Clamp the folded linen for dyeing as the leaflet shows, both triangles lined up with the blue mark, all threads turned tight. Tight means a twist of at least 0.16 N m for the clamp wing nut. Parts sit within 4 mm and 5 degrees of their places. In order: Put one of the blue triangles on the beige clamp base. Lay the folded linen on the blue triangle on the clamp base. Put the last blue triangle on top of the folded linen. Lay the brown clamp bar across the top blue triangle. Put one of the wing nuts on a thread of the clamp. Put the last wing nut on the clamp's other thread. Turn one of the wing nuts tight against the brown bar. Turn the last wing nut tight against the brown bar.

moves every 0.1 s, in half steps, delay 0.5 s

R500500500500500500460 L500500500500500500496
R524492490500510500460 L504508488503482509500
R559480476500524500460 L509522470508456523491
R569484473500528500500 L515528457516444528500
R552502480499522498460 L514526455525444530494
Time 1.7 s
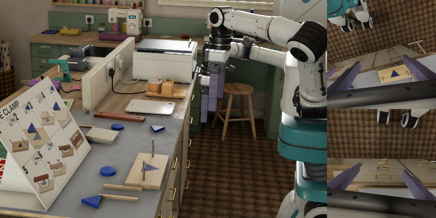C519 R552660678500600500474500404128e595603739 L548613582500600500474500404128e595551524

R528512490499512498469 L504520463528456526500
L498512469527474523497
R502502499 L497506478520488516500e485634450
L496502489511498509500
L493500492508502506500e486560490
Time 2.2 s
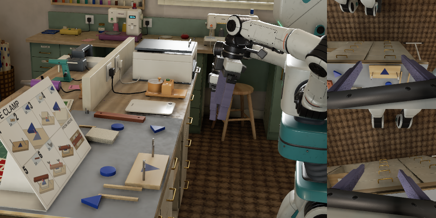C519 R564658674499600500457500410084e596602741 L551618574479597508510511401113e608563508

L493500492508504506493
L484496491510514509500
L469494489513524513492
L449494488512534511500
L430498488507540508493
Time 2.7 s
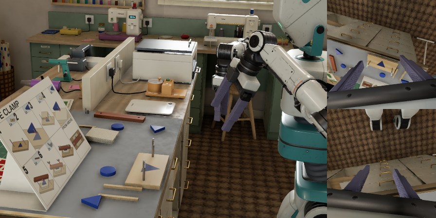C519 R565659673500600500456500410072e597602741 L549620569464590523518531407110e607594496

L417508486499536503500
L414518483492528496495
L413528479488516489500
L413538474484506484496e368562553
L412546471478496480500e381542566
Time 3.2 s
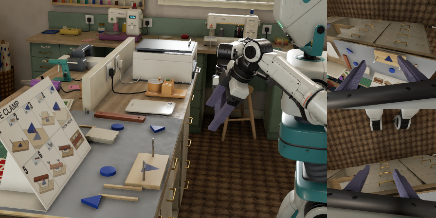C519 R566659673500600500456500410072e597602741 L538619566465584541491541409088e612597495

L413550468475486477496e400512566
L414554466472476474500e419486561
L414558459468470475497e428472562
L415562455463462477500
R500500500 L419562455462458481500
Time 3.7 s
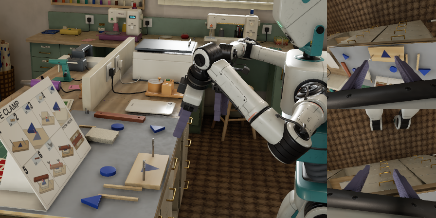C519 R565659673500600500456500410072e597602741 L514627560481591536483533407079e579611506

L450538470473472490500
Le494464508
Re499500498 L499498496e509468489
hold
hold
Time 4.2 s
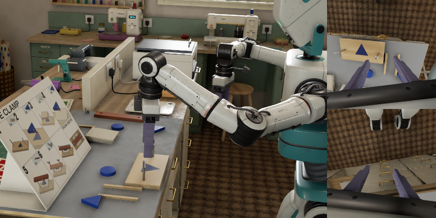C519 R566659673500600500456500410072e597602741 L491644549499600505516505401072e558607526

hold
B501500499
B508500489
B521499472
R497502503 L496502506 B535499455
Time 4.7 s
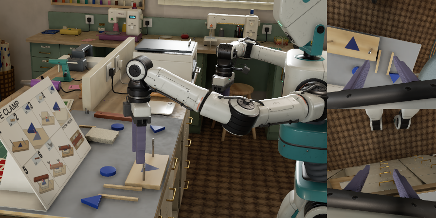C519 R566659673500600500456500410072e597602741 L489645548500600500521500402072e557602527

L494504508 B543498445
R499502503 B544498444
B538498451
B526499466
B511500485
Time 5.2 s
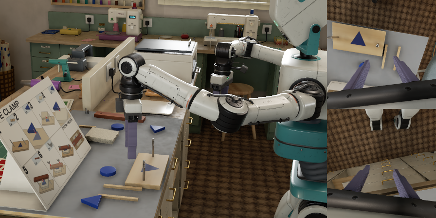C519 R562658682500600500449500414072e598602747 L476645563499600500513501401072e542602537

R503498495 L504496492 B504500505
B507500521
R497500499 B515500535
L496504501 B523501548
R496500499 B529502558
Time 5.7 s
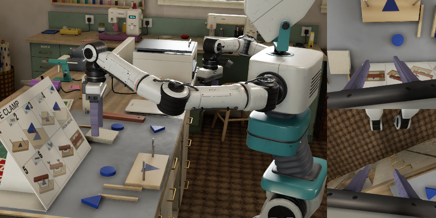C519 R554659701500600499436499423072e601602760 L451645597500600499498499400072e513602561

L501502496500498500500 B532502566
B533502570
B534502570
L500500500 B532502567
B529502561
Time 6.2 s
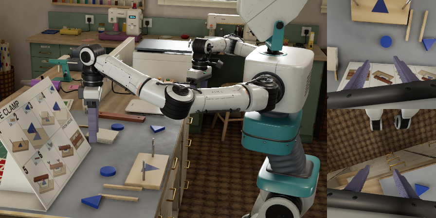C519 R537659693500600500448500414072e574602758 L451645574500600500512500401072e517602548

B525501553
B519501541
L499498503 B513500527
R503500501 B506500512
R501500504 L499498504
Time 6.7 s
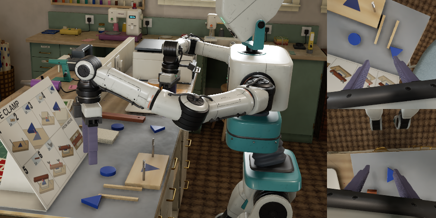C519 R509659675500600500472500404072e527602747 L456645538500600500538500408072e527603529

hold
hold
hold
L498546501
L499584503
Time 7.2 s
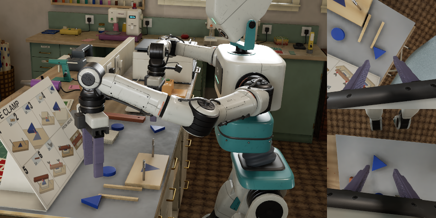C519 R500659667500600500481500402072e512602740 L460645526500600500546500411072e531602524

L501582502
L501554502
L501526502
hold
hold
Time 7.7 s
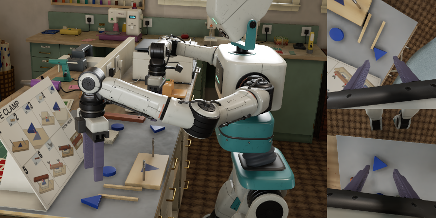C519 R500659667500600500481500402072e513602741 L459654526500600499546500411072e532606523

L500500500
R500506500 L500504500
R503538503 L501526502
R506568504 L503548501500502500500
R503560503 L502546499
R500538500500500500476 L500534500500500500476
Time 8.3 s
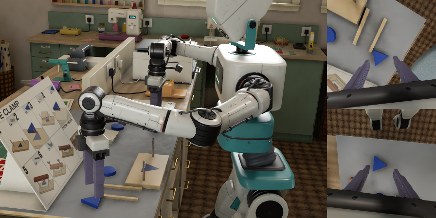C519 R500659667500600500481500402072e512602741 L460662527500600500546500411072e533609522

R500522500 L500522500
R500514500 L500512500
R500506500 L500506500
hold
hold
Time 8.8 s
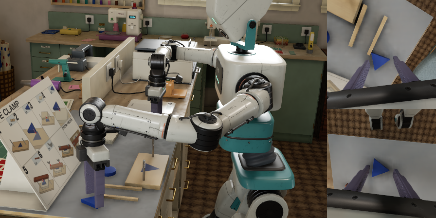C519 R501671668500600500481500402072e513609742 L460671527500600500546500411072e534613521

R500502500500500500494
L500502500500500500494
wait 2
R499472498 L500470500
R497442492500504500500 L498440507500496500500
R486430471500516500500 L493420530500486500500
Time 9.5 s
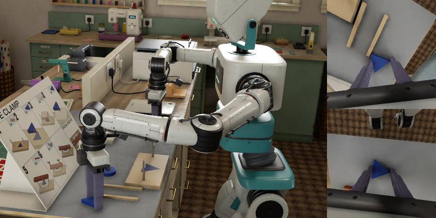C519 R501673668500600500481500402053e513609742 L460673527500600500546500411053e534613521

R474434448499528498500 L491420554500478500500
R467444435499532498500 L488430570500470500500
R466454431500534500500e483484463 L486440577500466500500e467470528
R466464431501534502500e483468430 L485446579502464499500e466462530
R464468432501534502500 L485454581502464499500e469458534
R464472430501536502500 L486466578500464500500e477456531
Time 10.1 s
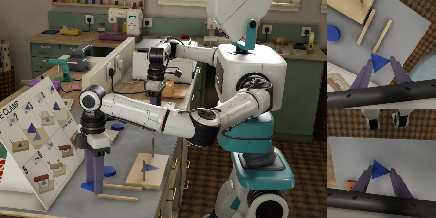C519 R498659662500600500469500405053e510603735 L459657533499600499554500416053e531608523

R466476431498536501500 L485478575500466500500e475468534
R466478431499534503500 L488498559503476501500e482490523
R464482432499534503500 L493518534503484501500
R464488430499534503500 L498516513
R467496433498532501500 L499506504500498500500
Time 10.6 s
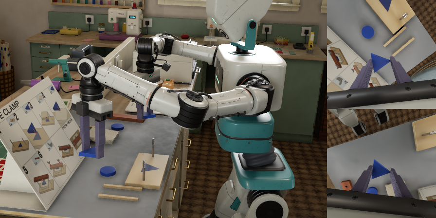C519 R488649643501600501440501420053e505594714 L455644555500600499579499439053e523598532

R475510451498526501500
R483520470499516503500 L500500500
R489518487
R497506497500502500500
hold
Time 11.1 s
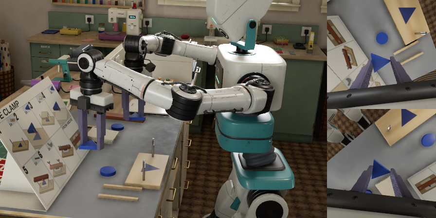C519 R479645624501600500417501444053e505591692 L453645564500600500587500450053e520597535

hold
B500500501
B500500509
B499500523
R501500497 L501500497 B499500540
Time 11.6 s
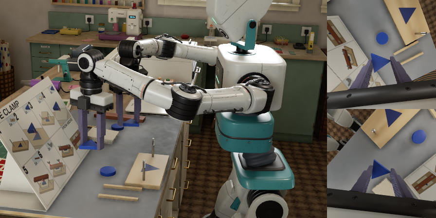C519 R477648620500600500413500450053e506592688 L453645564500600500587500450053e520597536

L503500495 B499500553
R501500497 B500500562
L502500499 B500500566
B499500566
B499500560
B499500550
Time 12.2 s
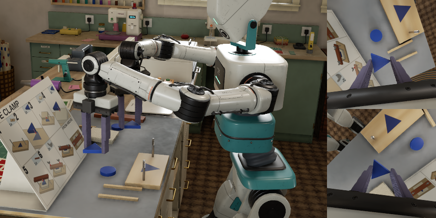C519 R480647609500600500418500443053e502592678 L461645551500600499591500458053e533597528

B500500536
L497500503 B500500521
hold
R499500503 L497500503
R499500503
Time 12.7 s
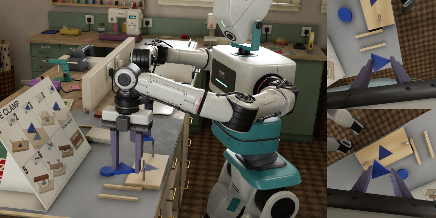C519 R492647583500600500434500425053e497592655 L488645522499600500598501481053e562597517

hold
hold
hold
hold
R500536500
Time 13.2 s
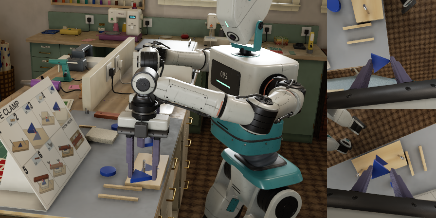C519 R495647578500600500438500421053e496592652 L494645517500600499599500486053e566597516

R501570497
R501584497
R499578498
R500556500
R500530500
R500514500
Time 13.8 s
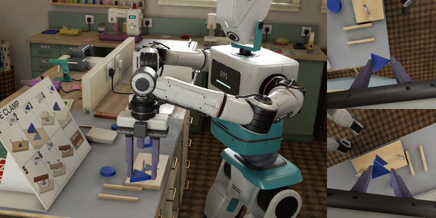C519 R495653578500600500438500421053e495596652 L494645517500600499599500486053e566597516

R500508500500500500516
hold
hold
hold
hold
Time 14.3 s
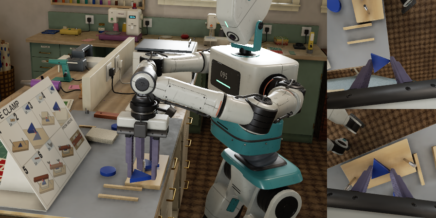C519 R495668578501600500438500421053e494603653 L494645517500600499599500486053e566597516

hold
hold
hold
R501468502
R496436506500498500503
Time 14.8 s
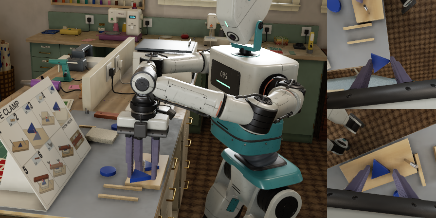C519 R495669578501600500438500421069e494603653 L494645517500600499599500486053e566597516

R483422525500494500500
R470424548501490502509
R453442568501486502500
R445464580501482502509
R441482588501482502500
R442492589503482503506
R440500590503482503500
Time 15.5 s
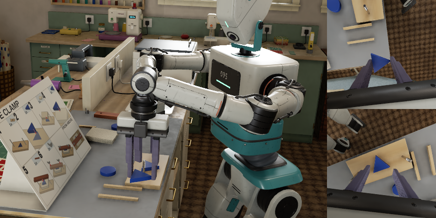C519 R492655581500600500441500420069e492595658 L494645517500600500599500486053e566597516

R439504588503482501505
R439510588503482501500
R441514588503480503506
R441518588503480503500
R441522588501482504506
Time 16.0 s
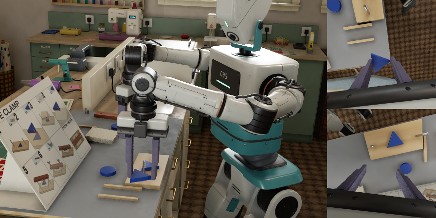C519 R477648604497600500455499411090e484593680 L494645517500600500599500486053e566597516

R443528587501482504500
R447534581503484503500
R462536557503488501500
R477534533
R490520514503498501500
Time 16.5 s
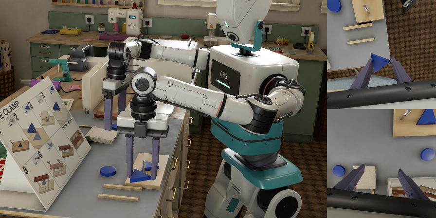C519 R460652629495600500472499404107e483597702 L494645517500600500599500486053e566597516

R497506503
R500500500500500500500
hold
R500504500
R499524498499500496500
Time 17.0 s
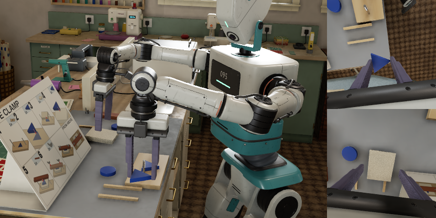C519 R450660645493600501483500401107e484602712 L494645517500600499599500486053e566597516

R499544498499500492500
R499544498
R500534500499500498477
R500522500
R500514500
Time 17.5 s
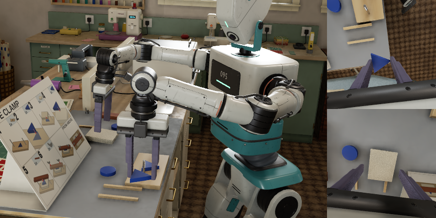C519 R450662645493600501483500401107e484603712 L494645517500600499599500486053e566597516

hold
hold
hold
R500502500500500500494
hold
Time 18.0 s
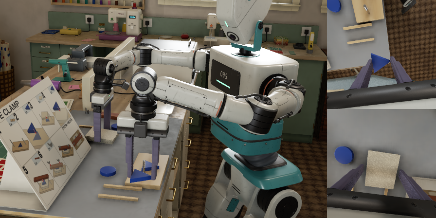C519 R449671645497600500483500401099e484607712 L494645517500600499599500486053e566597516

hold
R503470497500502500500
R509440489500508500500
R528428459498526501500
R548436431498546501500
R560448416499556498500e494464432
R563458411499560498500e497470429
R564464409497562499500e500476426
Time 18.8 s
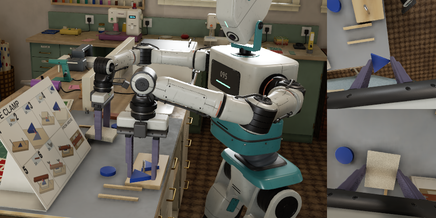C519 R450665643497600500480500402089e484604711 L494645517500600499599500486053e566597516

R568468407497564499500
R568474407497564499500
R567476405497564499500
R567478405497564499500
R567480405497564499500
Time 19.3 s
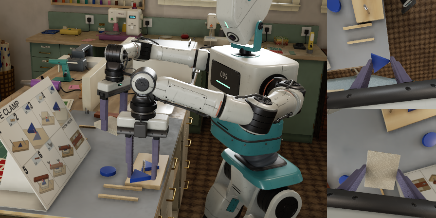C519 R466651621498600501435499424089e483596693 L494645517500600499599500486053e566597516

R567488405497566499500
R566498408497564499500
R548510431497548499500
R530520458497528499500
R511516484500514500500
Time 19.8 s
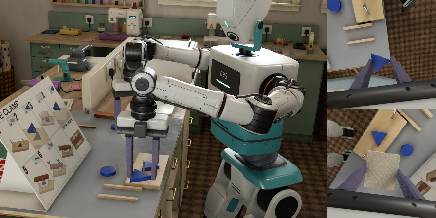C519 R485645595499600501403499476089e488590669 L494645517500600499599500486053e566597516

R503506495500504500500
hold
hold
R498528501
R498558501
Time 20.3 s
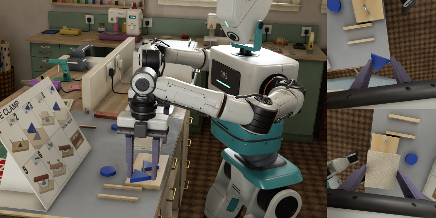C519 R496647579500600500401500514089e496590653 L494645517500600499599500486053e566597516

R498572501
R498566501
R500548500
R501528502
R500514500
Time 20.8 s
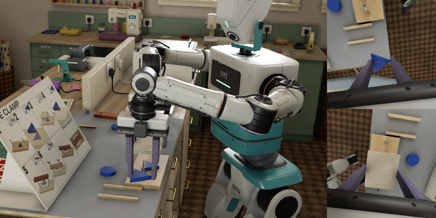C519 R496653579501600500401501514089e495594654 L494645517500600499599500486053e566597516

R500508500500500500516
R500504500
hold
hold
hold
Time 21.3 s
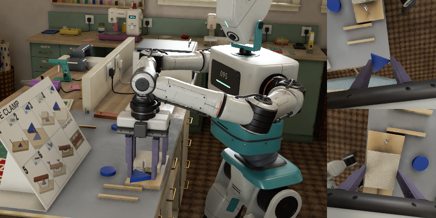C519 R496665579501600500401501514089e494600654 L494645517500600499599500486053e566597516

hold
hold
hold
R501470502
R498440507500498500497
R491428530500488500500
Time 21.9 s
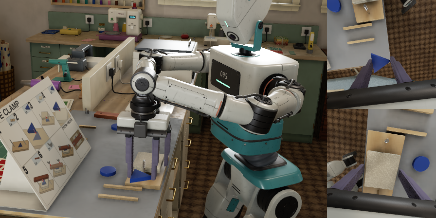C519 R496666579501600500401501514105e494600654 L494645517500600499599500486053e566597516

R484432558500478500500 L501498508
R479448581500472500496 L503496546
R476468592502468499491 L506492587
R474482598502466499500 L508490605e492484507
R474490599502466499496 L509492607e489480510
R474496599501466497500 L508494605e480484515
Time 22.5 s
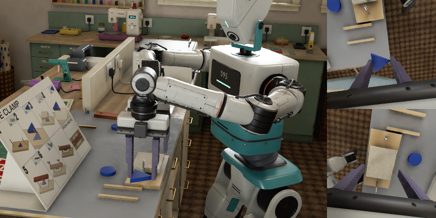C519 R494651586500600499400500505102e491593661 L494645518500600500599500486053e566597516

R474498599501464497496 L508494605
R474502599502464499500 L506496606502498499500
R474504598500466500495 L507500607
R474506598502466499500 L508508605
R474508599502466499496 L508514599
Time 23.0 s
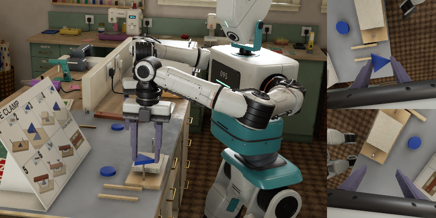C519 R487646612500600499404500473089e484592687 L496643544500600499599500486053e564594518

R474510598502464499500 L505522572
R474510598502464499496e528508588 L503526541
R474512598502466499500 L501520516
R474514598500466500496
R474516599500464500500 L500500500
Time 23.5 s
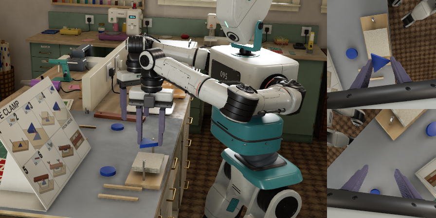C519 R480647640500600499418500443076e485597713 L498644573500600499599500487053e554593526

R474516599503464501495
R476520597503464501500
R475522595500466500496
R473526596500466500500
R476530591502466499500
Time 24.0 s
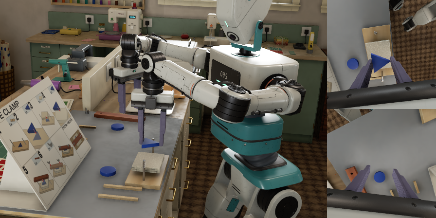C519 R473651667501600499442499419068e495601737 L498648579500600500599500487053e551595528

R483532567502476499500
R490528539501486502500
R496518518501492502500
hold
hold
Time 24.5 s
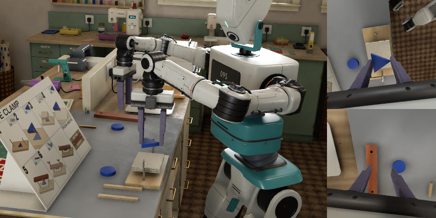C519 R466658694501600499471500404059e509605754 L498648579500600500599500487053e551595528

hold
R497524499 L501520502
R497546497 L503542503
R497546497 L503550501
R499532498500500500473 L502544499
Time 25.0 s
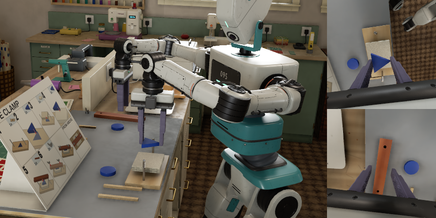C519 R465662699500600499478499402059e512606756 L498648579500600500599500487053e551595528

R500522500 L502534499
R500514500 L502524499
R500506500 L498514501
L498510501500500500516
hold
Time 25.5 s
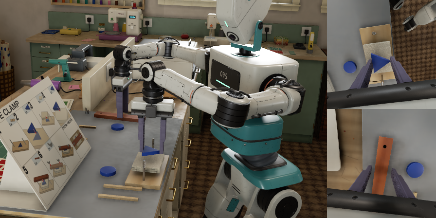C519 R464671699501600500478500402059e512608756 L499657579500600500599500487053e552599527

hold
R502504499500500500490
hold
hold
hold
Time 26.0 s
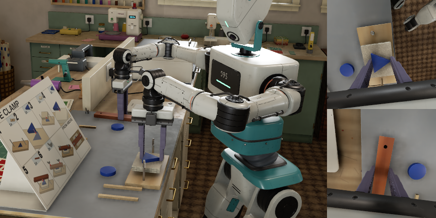C519 R464672699501600500478500402039e512608756 L499661579500600500599500487054e552601527

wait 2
R502472493500502500500 L501470497
R506442481500506500500 L501442491
R512434449500518500500e471482476 L507434464e504482499
R521448417500528500500e454480458 L514442434e537470473
R525460399500534500500 L517454414
R528466396500536500500 L521464406
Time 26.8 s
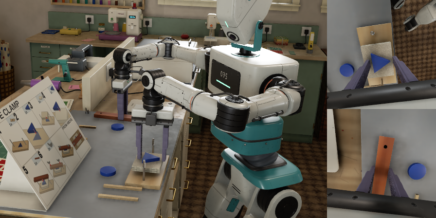C519 R464670698501600500477500403039e512608756 L499659579500600500599500487069e552600526

R526472396500536500500 L520474404
R526474396500536500500 L520478403e554486471
R526476394497538499500 L520484403e555480475
R528478396497538499500 L520488403e553494476
R527480394500538500500 L520496403e548502480
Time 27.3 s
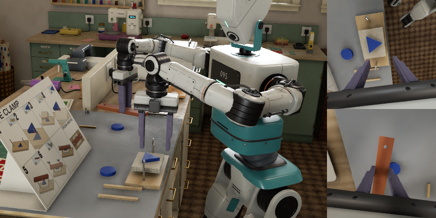C519 R470656676500600500453500412039e499604744 L503645561500600500599500487069e562594519

R527482394500536500500 L519508407e540512482
R527482394498536501500 L514518430e532512487
R526482394498538501504 L510526461e518512492
R526484396498538501500 L503516484
R526484394498538501500
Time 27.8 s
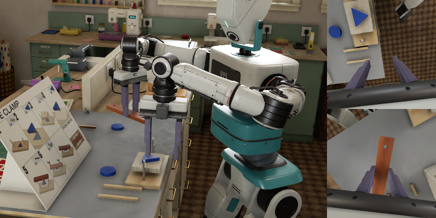C519 R477650647501600500425501434039e486599720 L508641534500600500599500487069e577592512

R527488394498538501500
R527488392498536501500
R527490392499536503500 L500502500
R527492394501538502500
R527496394498538501500
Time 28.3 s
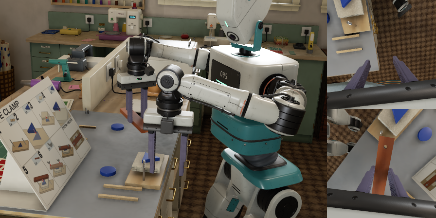C519 R485645618501600500407501464039e483593691 L510645524500600500599500487069e582595510

R524502397498536501500
R518512422498526501500
R511518450498516501500
R503512478498508501500
hold
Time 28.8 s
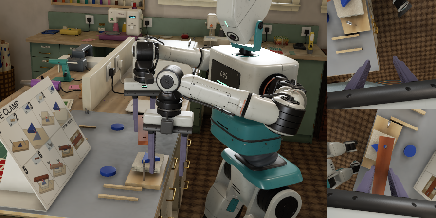C519 R493643588501600501400501499039e492590662 L510645524500600499599500487069e582595510

hold
hold
R500500500
R500508500
R500522500
